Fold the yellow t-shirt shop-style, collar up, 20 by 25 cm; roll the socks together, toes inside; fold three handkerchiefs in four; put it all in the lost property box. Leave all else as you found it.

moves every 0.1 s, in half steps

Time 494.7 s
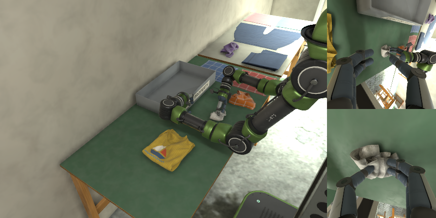C538 R572744549489598481548522585028t500475644i512521645m488520645e646680513 L523706515537574555544433560035t500527646i512474646m488475647e566675426

Ri500500501 L484486436
R502502502t500500501i500501501 L490492453
Rt500500501m500501501 L495494474
hold
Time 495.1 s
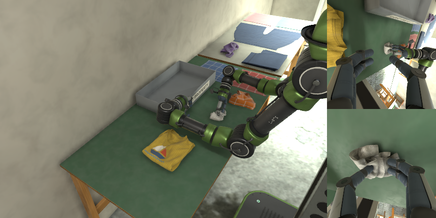C538 R572744549489598481548522585031t500473645i512521646m488521646e646680513 L521705508538574555544433560035t500527646i512474646m488475647e567676423

L502498498
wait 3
R499500496496498502500t500501500
R499500494493496505500t500495501i500507501m500507501
R499498492493494505500t500485501i500518501m500518501
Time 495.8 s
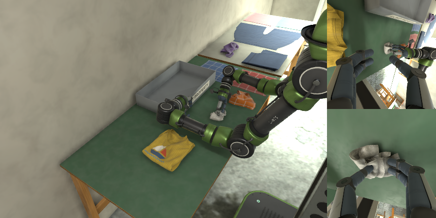C538 R572744549488597480547524585032t500473645i512522647m488522647e646680513 L521705508538574555545433560035t500527646i512474646m488475647e567676423

R499498490494494503500t500478500i500525500m500525500
R498498488498494500500t500480499i500521499m500521499
R498498488500494500500t500484499i500514499m500515499
R499500490502494500500t500490499i500510499m500511499
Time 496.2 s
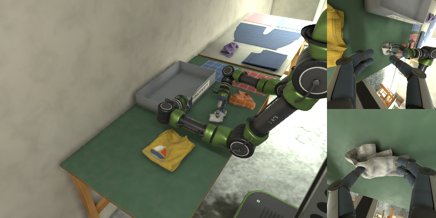C538 R572743548488597477544526586077t500451645i512545647m488544647e645680514 L521705508538574555545433560035t500527646i512474646m488475647e567676423

R499502490504494498500t500496499i500508499m500509499
R499502490506494497500t500502500m500508500
R498502488508494497500t500504500i500505500m500506500
R500502488508494497500
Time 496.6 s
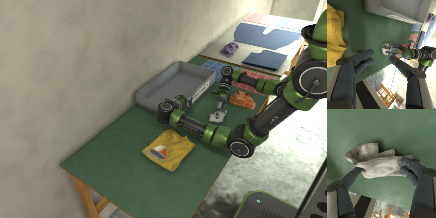C538 R571743546490597479541523588086t500448645i512551646m488551646e645680513 L521705508538574555545433560035t500527646i512474646m488475647e567676423

R500502488508494497500i500501501
R501502490506494497500t500503501i500496501m500498501
R500500488506494497500t500507501i500492501m500493501
R501500490506494499500t500510500i500489500m500489500
